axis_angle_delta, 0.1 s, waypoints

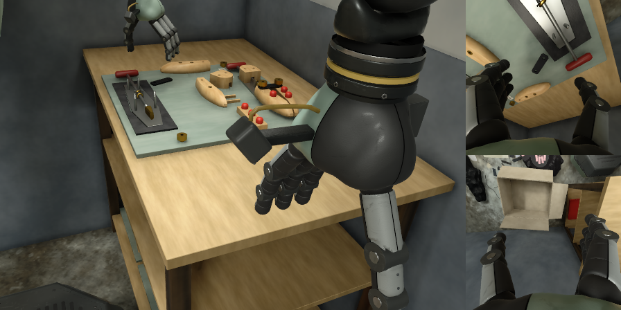R 375 -571 220, 0 0 -100, 0 100 0, 126, tips 0 -75 145, 23 74 147, 0 74 147, -23 74 147. L 443 303 115, 12 8 -99, -73 69 -3, 107, tips 0 64 146, 23 -62 147, 0 -60 147, -23 -62 147. Base. Camera 181 -767 467, 38 76 -53, 91 -41 6

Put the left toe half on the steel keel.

right position: 0.1 0.1 0.0
left position: 7.8 5.3 -3.0; rotation: 0.01 0.19 -0.98 36.1; gripper: 8.0; thumb: 0.0 -1.1 -0.1; index: 0.0 1.8 0.0; middle: 0.0 1.7 0.0; ring: 0.0 1.6 0.0
base: 0.0 0.0 0.0
